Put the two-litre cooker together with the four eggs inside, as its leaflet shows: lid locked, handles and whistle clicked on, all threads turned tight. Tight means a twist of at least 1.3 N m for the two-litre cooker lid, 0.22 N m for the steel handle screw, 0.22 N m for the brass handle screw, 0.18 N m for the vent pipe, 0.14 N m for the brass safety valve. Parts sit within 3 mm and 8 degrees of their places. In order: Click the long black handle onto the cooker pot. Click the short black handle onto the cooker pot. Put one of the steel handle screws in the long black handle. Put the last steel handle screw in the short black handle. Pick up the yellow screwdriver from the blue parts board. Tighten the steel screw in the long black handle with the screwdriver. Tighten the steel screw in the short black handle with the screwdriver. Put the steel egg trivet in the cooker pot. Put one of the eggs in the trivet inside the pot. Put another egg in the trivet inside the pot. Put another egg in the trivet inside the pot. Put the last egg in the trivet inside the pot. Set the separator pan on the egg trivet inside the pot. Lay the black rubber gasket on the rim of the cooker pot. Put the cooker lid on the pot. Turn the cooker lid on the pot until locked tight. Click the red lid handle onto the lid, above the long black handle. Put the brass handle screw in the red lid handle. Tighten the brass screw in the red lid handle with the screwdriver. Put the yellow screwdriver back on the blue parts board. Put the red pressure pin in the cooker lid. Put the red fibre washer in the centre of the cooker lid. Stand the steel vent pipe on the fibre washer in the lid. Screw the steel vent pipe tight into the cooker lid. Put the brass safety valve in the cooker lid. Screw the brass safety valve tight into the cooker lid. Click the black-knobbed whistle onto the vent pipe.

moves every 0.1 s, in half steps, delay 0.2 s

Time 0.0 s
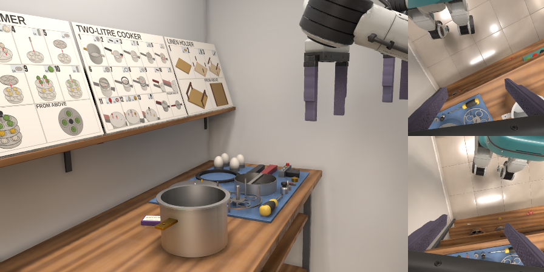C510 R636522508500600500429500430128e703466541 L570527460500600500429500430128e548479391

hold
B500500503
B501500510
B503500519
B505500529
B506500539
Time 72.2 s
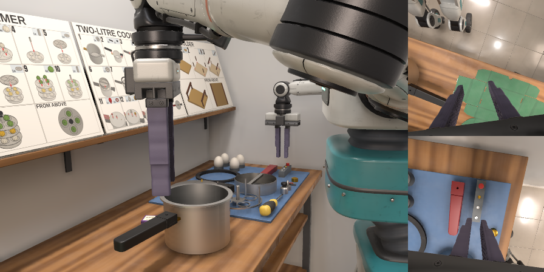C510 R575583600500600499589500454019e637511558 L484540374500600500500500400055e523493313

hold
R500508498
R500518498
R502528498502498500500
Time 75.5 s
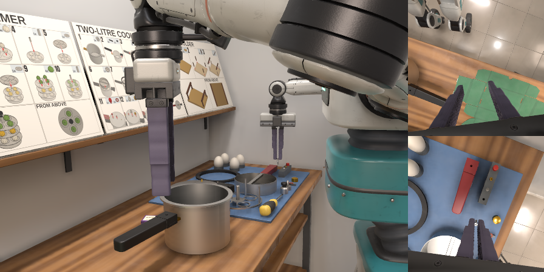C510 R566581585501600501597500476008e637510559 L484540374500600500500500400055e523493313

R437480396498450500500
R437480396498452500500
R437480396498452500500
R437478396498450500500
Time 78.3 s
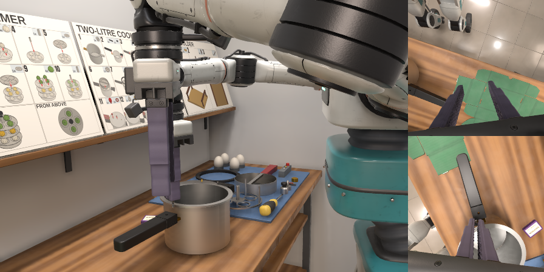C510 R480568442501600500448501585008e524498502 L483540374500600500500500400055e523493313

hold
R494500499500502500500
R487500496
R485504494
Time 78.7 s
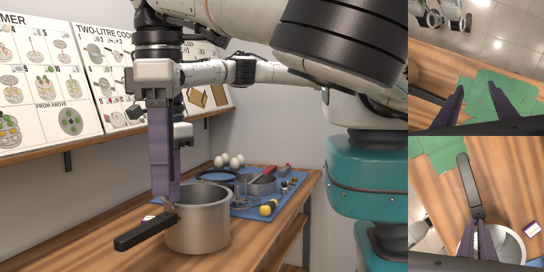C510 R479569442501600500447500585008e524498502 L483540374500600500500500400055e523493313

R485506494500502502500
R489508495
R494506497
R498504498
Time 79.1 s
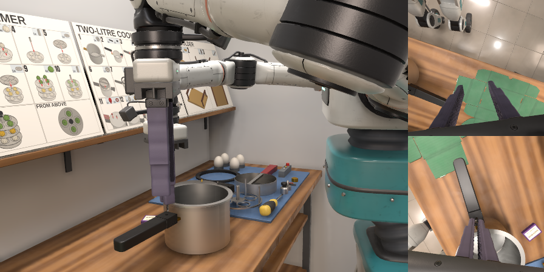C510 R476570441500600500448500586008e523499499 L483540374500600500500500400055e523493313

hold
hold
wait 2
R500504502e500494500
R500506502500498500500
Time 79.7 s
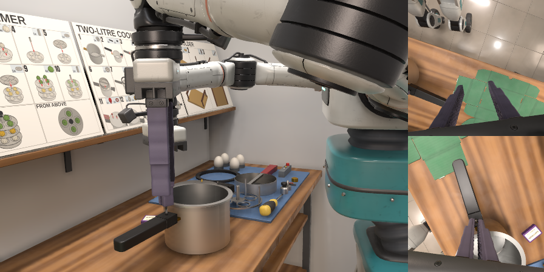C510 R476571441500600500448500586008e523499499 L483540374500600500500500400055e523493313

R500508500
R502512500
R502512500
R500512500
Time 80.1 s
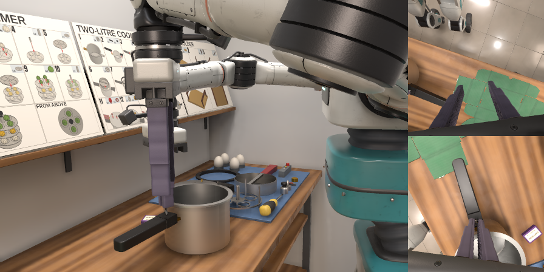C510 R476572441500600500448500585008e523499499 L483540374500600500500500400055e523493313

R498512500
R500512500
R500510500
R500508500
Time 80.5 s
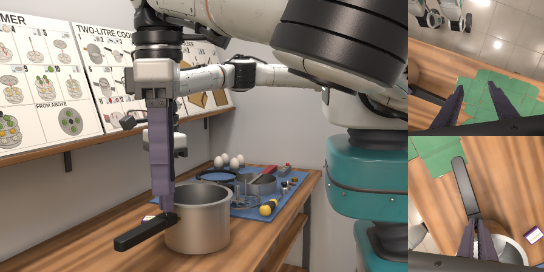C510 R476575441500600500448500585008e523500499 L483540374500600500500500400055e523493313

R500506500
hold
hold
R500504500500548500500
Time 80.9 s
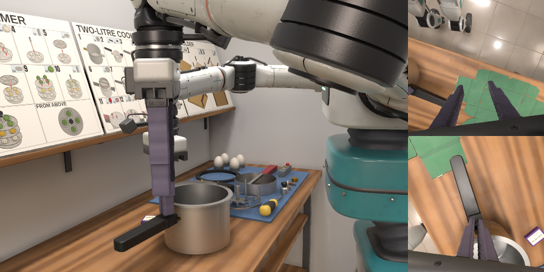C510 R476576441500600500448500585008e523501499 L484540374500600500500500400055e523493313

R500504500500596500500e500496498
R500504500500614500500
R500504500500616500500e500496498
R500504500500618500500
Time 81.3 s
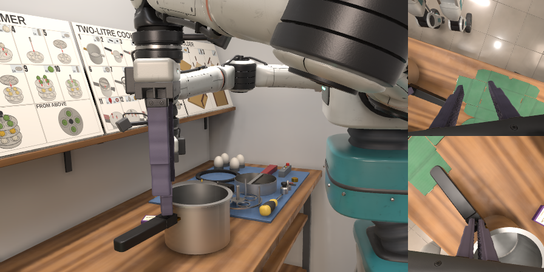C510 R476576441500600500490500600008e523501499 L484540374500600500500500400055e523493313

R500504500500618500500e499492496
R500504500500616500500
R500504500500616500500
R500504502500618500500e500496500
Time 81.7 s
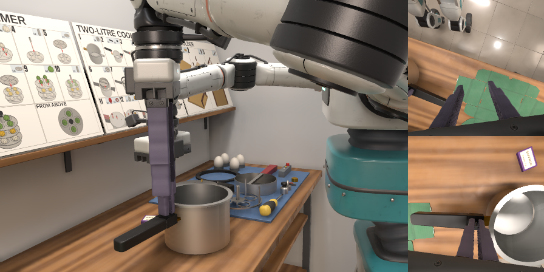C510 R476576441500600500570500571008e523500498 L484540374500600500500500400055e523493313

R500504502500618500500
R500504502500616500500e500492498
R500504502500616500500
R502504502500618500500e499490496
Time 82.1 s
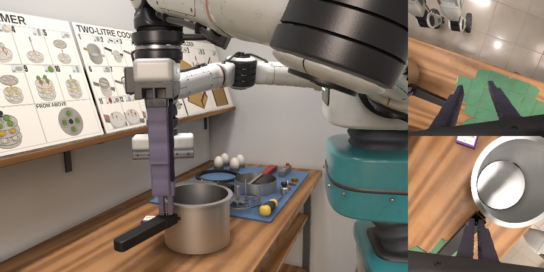C510 R476576441500600500600500492008e523499498 L484540374500600500500500400055e523493313

R502504502500618498500
R502504502500616498500e499490494
R502504502500616498500
R502504502500616498500
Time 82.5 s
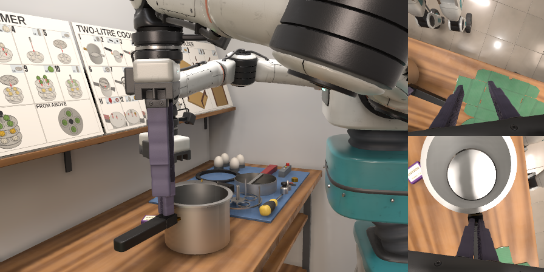C510 R476576441500600500558500418008e524496498 L484540374500600500500500400055e523493313

R502504502500618498500e499490492
R502504500502618498500
R502504500502616500500
R502504500500616500500e501488496
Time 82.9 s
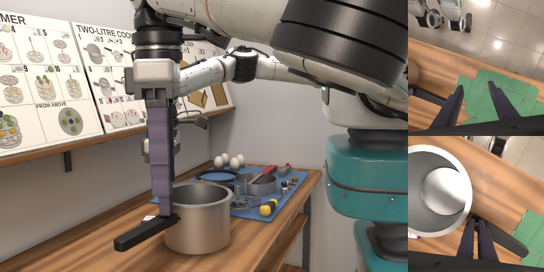C510 R476576441500600500475500403008e524494497 L484540374500600500500500400055e523493313

R502504500500616500500
R502504500500616500500e503484494
R502504500500616500500
R502504500500616500500
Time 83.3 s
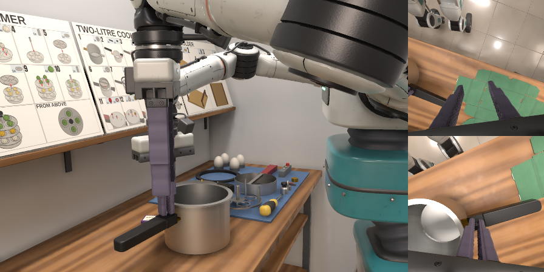C510 R476576441500600500410500457008e524492496 L484540374500600500500500400055e523493313

R502504500500610500511e503486494
R502504500500568500500
R500504500500524500500
hold
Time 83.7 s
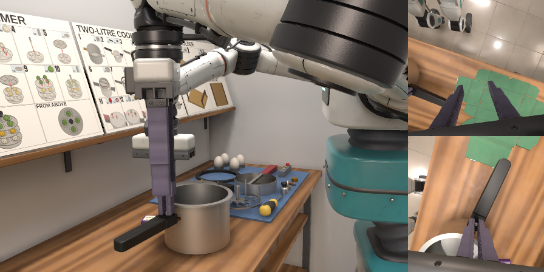C510 R476576441500600500406500535008e525488494 L484540374500600500500500400055e523493313

hold
hold
R500490498
R502478502
R508466511500494500500
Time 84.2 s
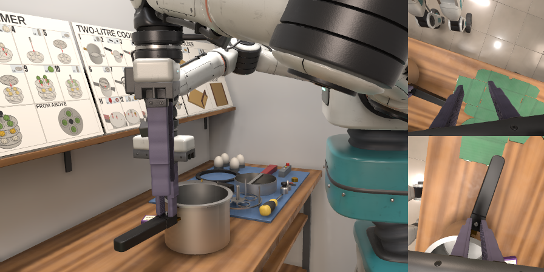C510 R476577441500600500408500539019e525488494 L483540374500600500500500400055e523493313

R516458526500486500500
R529462550500474500500
R544474573500462500500e526464583
R555488593500452498500e536470600
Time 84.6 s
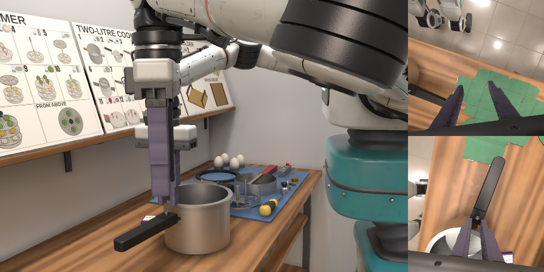C510 R478570443500600500406500534019e526484498 L483540374500600500500500400055e523493313

R563496604500446498500e546482611
R568500610500442498500e554492612
R568500610502440498500e561498609
R568502610502442498500e569504602
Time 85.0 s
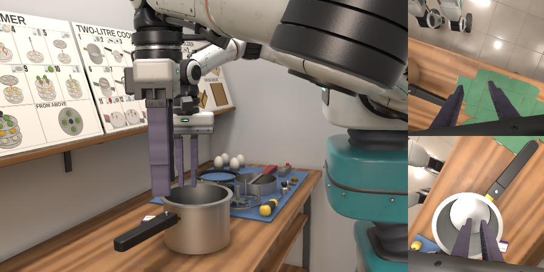C510 R489566462499600500400499501019e534477519 L483540374500600500500500400055e523493313

R568504610502442498500e578510596
R568508612502442498500e587516591
R568510612502442498500e594522584
R568512610502442498500e601530575
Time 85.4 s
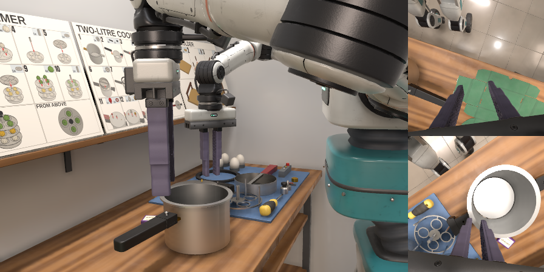C510 R504566486499600499409499458019e550478542 L483540374500600500500500400055e523493313

R568514610502442498500e608536566
R568516610502442498500e615542557
R568516612502442498500e619542544
R568516612504442497500e620550532
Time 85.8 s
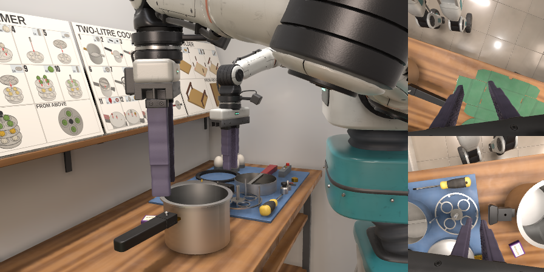C510 R518569509499600499436499423019e573484560 L483540374500600500500500400055e523493313

R566516610504442497500
R566516610502442498500
R568516612502442498500
R568516614504442497500
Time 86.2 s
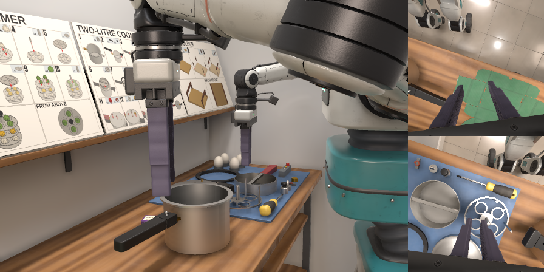C510 R533572533499600499474499403019e600496567 L484540374500600500500500400055e523493313

R568516612504442497500
R568516612502442498500
R568516612502442498500
R570516613502444498500
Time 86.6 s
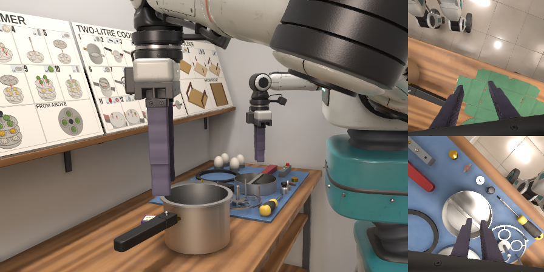C510 R547575556499600499518499402019e622509565 L483540374500600500500500400055e523493313

R570516613502444498500
R568516612502442500500
R566516610504442499500e517512490
R562514600504448499500e507508495
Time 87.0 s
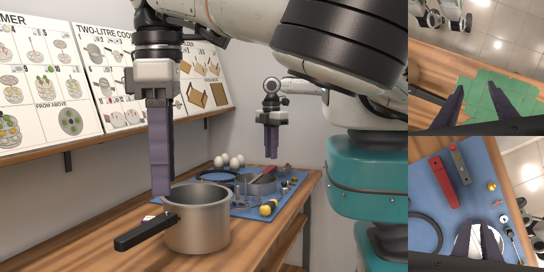C510 R562578580500600499557499418019e634515560 L483540374500600500500500400055e523493313

R554512587502456498500e500498500
R541508563502468498500e496496503
R524504541502480500500
R511502521502490500500
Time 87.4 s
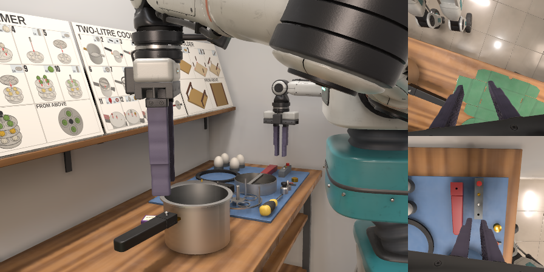C510 R574581601500600499584500446019e636516558 L484540374500600500500500400055e523493313

hold
hold
hold
R502508500
